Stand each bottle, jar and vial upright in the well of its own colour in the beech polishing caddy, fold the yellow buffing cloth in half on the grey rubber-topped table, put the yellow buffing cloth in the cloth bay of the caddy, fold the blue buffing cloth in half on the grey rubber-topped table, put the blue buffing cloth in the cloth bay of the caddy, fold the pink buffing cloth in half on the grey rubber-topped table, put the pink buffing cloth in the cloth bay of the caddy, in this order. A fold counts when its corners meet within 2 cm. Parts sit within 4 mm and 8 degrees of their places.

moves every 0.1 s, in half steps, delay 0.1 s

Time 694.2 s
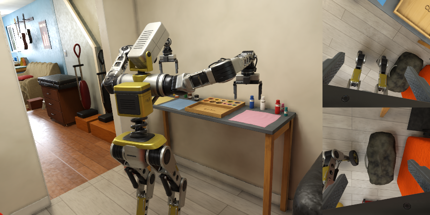C517 R610592559500600500590500456110e567543502 L511568681500600500590500456110e441525667

hold
B504500500
B516500500
B530500500
B543500500
B553500500
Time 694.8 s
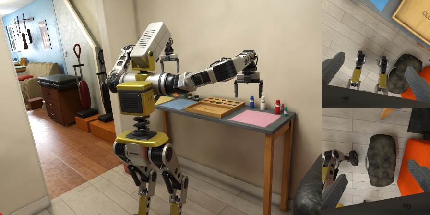C517 R614592567500600500590500456110e569543508 L515568688500600500590500456110e444525673

B557500500
B556500500
B551500500
B542500500
B529500500
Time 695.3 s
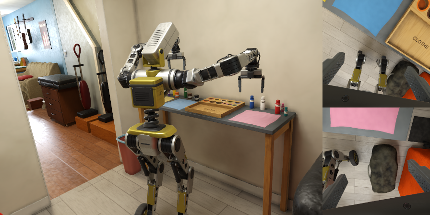C517 R627592594500600500590500456110e583543534 L528568716500600500590500456110e457525700

B515500500
B507500495
B514500483
B529499468
R503502503 L505504506 B543498456
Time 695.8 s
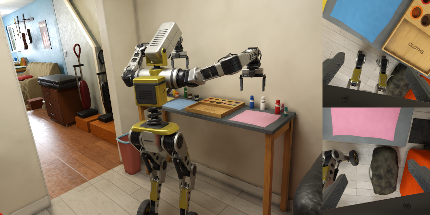C517 R631591597500600500588500453110e586543542 L536568722500600500588500453110e464525710

L505504504 B553498446
B557497441
B557497441
B552497446
B543498455
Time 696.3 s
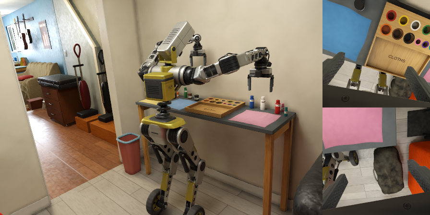C517 R641592592500600500576500436110e584542547 L575568735500600500576500436110e499525736

B530499467
B516500482
L496498499
R498500501
R499500502
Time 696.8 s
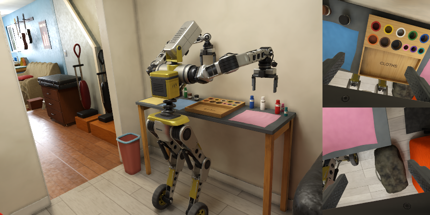C517 R644592590500600500571500429110e584543550 L590568737500600500571500429110e520525747

hold
hold
hold
hold
L491506508501500498500
L480512517503500497493
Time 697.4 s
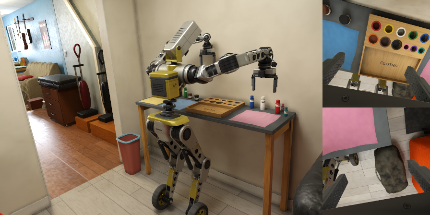C517 R644592590500600500571500429110e584543550 L590568737500600500571500429110e519525747

L464520529506500495500
L451526540506500493494
L440532549509500492500
L432536555509500490494
L431538557509500490500e411516534
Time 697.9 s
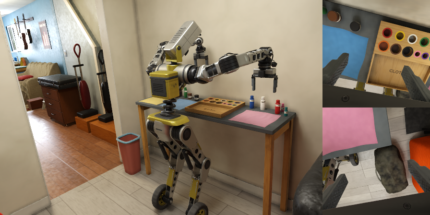C517 R644592590500600500571500429110e584543550 L577575748507600507571500429091e505527756

L431538557510500493494e411518526
L431538557510500493500e412526522
L431538557509500490494e410534517
L431538557509500490500
L431538557511500491494
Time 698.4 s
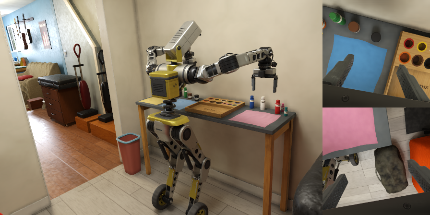C517 R644592590500600500571500429110e584543550 L558586764516597516571500429079e480534764

L431538557510500493500
L431536557509500492494
L429536556509500490500
L432538555509500490495
L437534550509500492500
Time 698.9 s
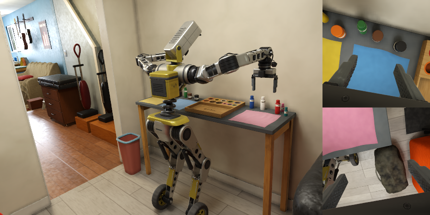C517 R644592590500600500571500429110e584543550 L539597780525594524570499429062e455548763

L445528544508500494500
L461522532506500495500
L475514520505500497500
L489506509
L498502501500500500497
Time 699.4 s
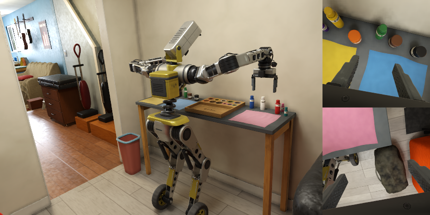C517 R644592590500600500571500429110e584543550 L527603789530591530570500429062e441559757

L500500500500500500497
hold
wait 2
L507508506
L514518510500500500497
L524530519e523484513
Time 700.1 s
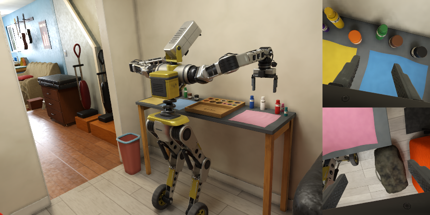C517 R644592590500600500571500429110e584543550 L528603790530591530570500429059e441559757

L534542527500500500495
L544552536
L549562539500500500497
L549566539
L548568537501500498500
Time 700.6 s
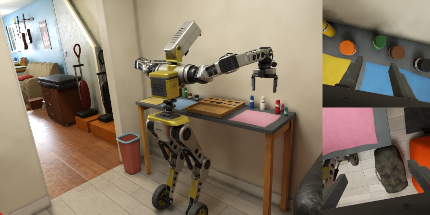C517 R644592590500600500571500429110e584543550 L538616798529591529570500429048e453555763

L539568532
L528564525
L518550518
L511534512
L508524509
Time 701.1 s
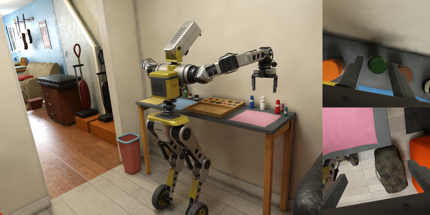C517 R644592590500600500571500429110e584543550 L547634806530591529570500429048e466559768

L507518506
L505510504
hold
L500500500
hold
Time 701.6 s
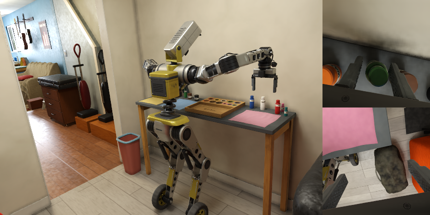C517 R644592590500600500571500429110e584543550 L549638807530591530570500429048e469560769

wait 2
L500500500500500500496
hold
L500500500500500500496
hold
L500500500500500500496
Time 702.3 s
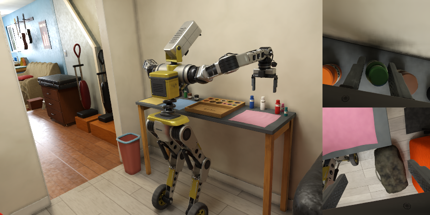C517 R644592590500600500571500429110e584543550 L549638807530591530570500429040e469560769

hold
L500500500500500500496
hold
L500500500500500500496
hold
L500500500500500500496
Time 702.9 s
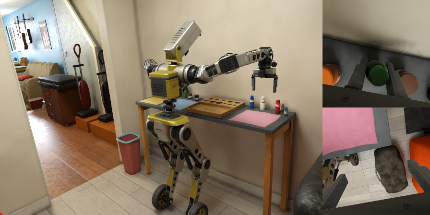C517 R644592590500600500571500429110e584543550 L549638807530591530570500429031e469560769

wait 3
L500486500
L498470499e494486498
L499446498e489474495
L500428494
L513426479
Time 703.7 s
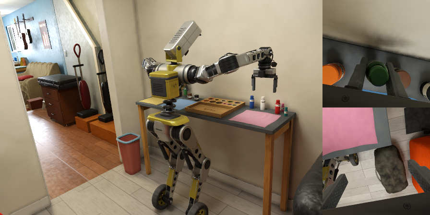C517 R644592590500600500571500429110e584543550 L549629807530590530570500429031e468557768

L532436461
L550464444
L564490431
L568504426
L568504426
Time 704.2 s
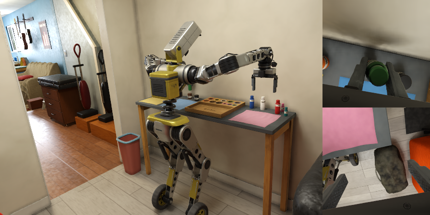C517 R644592590500600500571500429110e584543550 L561618792530591530570500429031e473551768

L568504426e571484500
L568502426e576482495
L568502426
L568504426
L568502426
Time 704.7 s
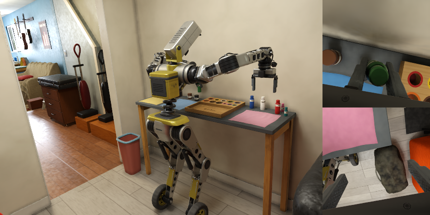C517 R644592590500600500571500429110e584543550 L579619772530591530570500429031e493548768

L566502425
L568502426
L567504428
L567502428
L568502426e578500454
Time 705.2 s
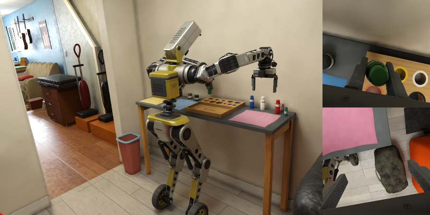C517 R644592590500600500571500429110e584543550 L598620751530591530570500429031e515548761

L568502426
L568502426
L566502425
L566502425
L568502426
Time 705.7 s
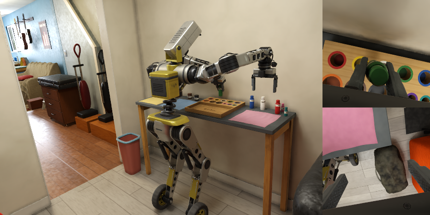C517 R644592590500600500571500429110e584542550 L616621730530591530570500429031e536551746

L564504431
L550518444
L534528462
L518530482
L506526495
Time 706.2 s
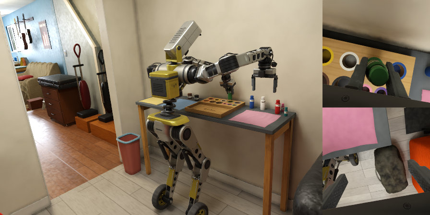C517 R644592590500600500571500429110e584542550 L630626715530591530570500429031e549558728

L500514500
hold
hold
L499500502
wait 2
L500504500
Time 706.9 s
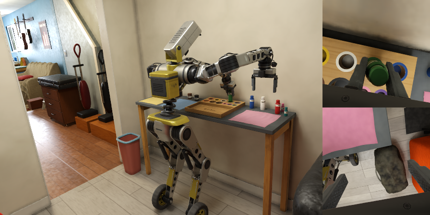C517 R644592590500600500571500429110e584543550 L630628715530591530570500429031e550560727

L500506500
L500506500
L500506500
L500510500
L500512500
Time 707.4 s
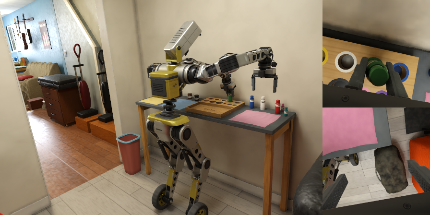C517 R644592590500600500571500429110e584543550 L630630715530591530570500429031e550561727

L500514500
L500516500
L500518500
L500516500
L499512502
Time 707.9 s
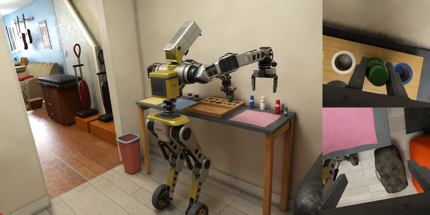C517 R644592590500600500571500429110e584543550 L630635715530591530570500429031e550563727

L500508500
hold
hold
L500506500500500500516
hold
hold
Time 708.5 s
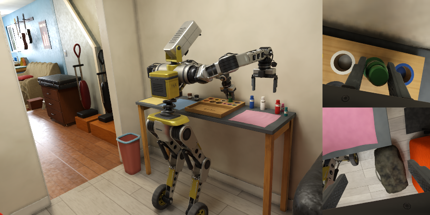C517 R644592590500600500571500429110e584543550 L630636715530591530570500429047e550564726

hold
L497496497
L492490493
L485478487
L478464477
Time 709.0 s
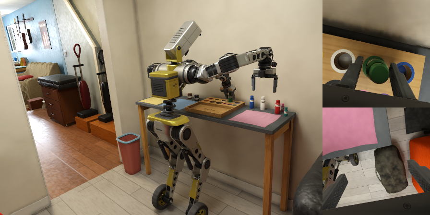C517 R644592590500600500571500429110e584543550 L629635715530590530570500429047e550563727

L471456471
L469454470
L474462476
L482474482
L490486491
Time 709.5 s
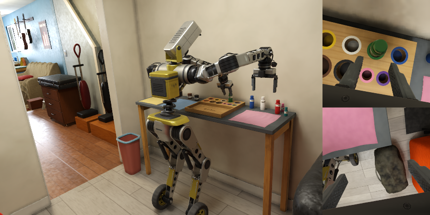C517 R644592590500600500571500429110e584542550 L622624707531590530570500429047e548554730

hold
hold
L500500500
hold
L494500505
L485500514
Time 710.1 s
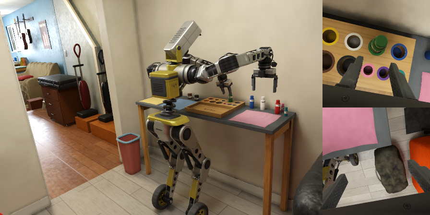C517 R644592590500600500571500429110e584543550 L621622706530591530570500429047e548553730

L472500531
L455498547500498500500
L443496560500496500500
L436496569
L431498572500498500500
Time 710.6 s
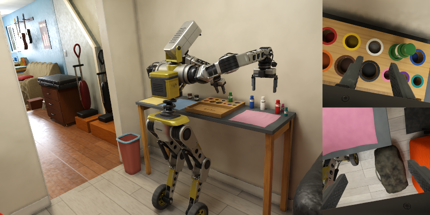C517 R644592590500600500571500429110e584543550 L609622718530590530571500430047e540549741

L431496573502496501500
L431496573e429480550
L431498573500498500500
L431496573500496500500
L431496573
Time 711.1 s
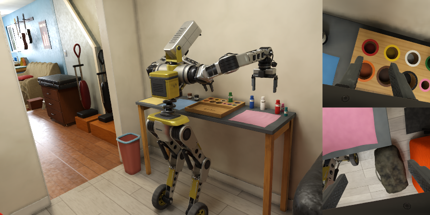C517 R644592590500600500571500429110e584543550 L590621739530590532573500431047e520545757

L431498573
L431498573502496501500
L431496573
L431496573500498500500e406498514
L431496573500496500500
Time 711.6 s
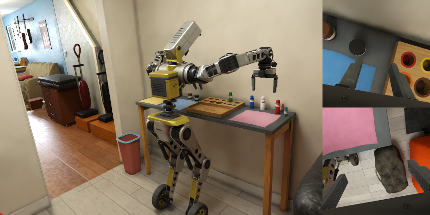C517 R644592590500600500571500429110e584543550 L571620760530590533575500433047e495545766

L431496572
L431498573
L431498573502496501500e409534496
L431496573
L431496573500496500500
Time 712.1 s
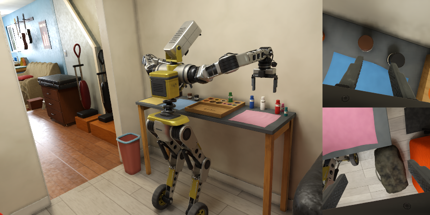C517 R644592590500600500571500429110e584542550 L551619780529589534576500436047e469549767

L431498573
L432498576502496501500
L435500579502496499500
L439502580502496499500
L444506584502496501500
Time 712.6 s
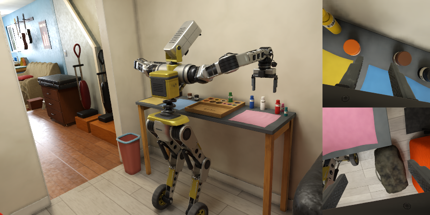C517 R644592590500600500571500429110e584542550 L533618801529589536578500438047e450557762

L449510587500496500500
L455516589501496498500
L460520588502494499500
L473534579
L491554566502498501500
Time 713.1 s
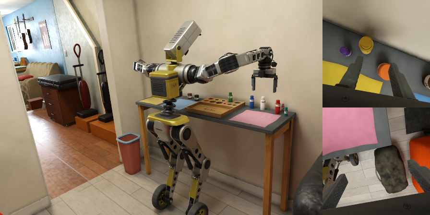C517 R644592590500600500571500429110e584542550 L520623826528588537581499441047e448559761

L505560547502498501500
L512550529
L514538517
L511528512
L507518506
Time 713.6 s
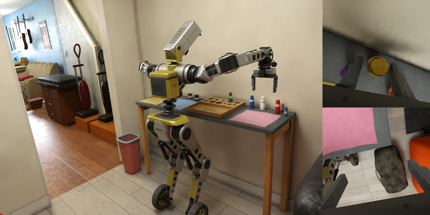C517 R644592590500600500571500429110e584542550 L522636836527588538581500442047e459562766

hold
L500502500
L500500500
hold
L500500500500500500496
hold
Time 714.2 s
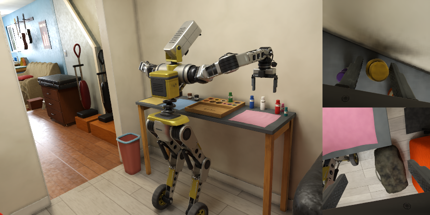C517 R644592590500600500571500429110e584542550 L522638836527588538581500442044e460563767

L500500500500500500496
hold
L500500500500500500496
hold
L500500500500500500496
